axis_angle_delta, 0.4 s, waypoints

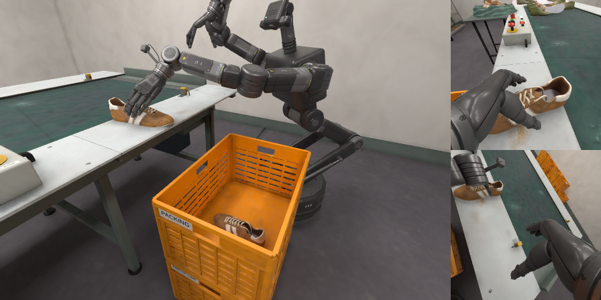R 531 -97 1047, 0 0 -100, 100 -10 0, 96, tips 15 -12 123, 21 106 124, 4 106 125, -13 107 122, -28 104 102. L 842 145 862, 45 -29 -84, -54 -84 0, 96, tips 15 12 123, 21 -102 125, 4 -107 125, -13 -107 122, -28 -105 102. Camera 746 969 1113, -26 -82 -51, -96 29 0

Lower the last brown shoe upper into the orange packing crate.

right position: 0.0 0.0 0.0
left position: 0.1 -0.1 -1.8; thumb: 0.0 0.0 0.0; index: 0.0 -0.4 -0.2; middle: 0.0 0.0 0.0; ring: 0.0 0.0 0.0; little: 0.0 0.0 0.0
